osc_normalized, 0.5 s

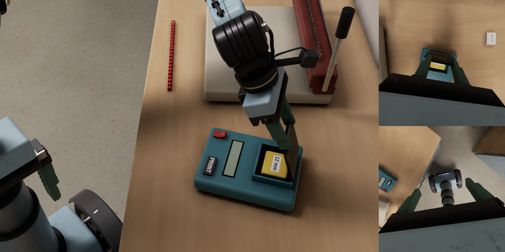R 417 -28 305, 0 0 -100, 0 -100 0, 110. L 485 435 156, 41 24 -88, 52 -85 1, 50. Camera 755 -42 763, -49 44 -75, 68 74 -1

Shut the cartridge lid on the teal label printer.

[0.000, 0.000, 0.000, 0.000, 0.000, 0.000, -1.00, -0.240, -0.146, -0.270, 0.000, 0.000, 0.000, 0.14]
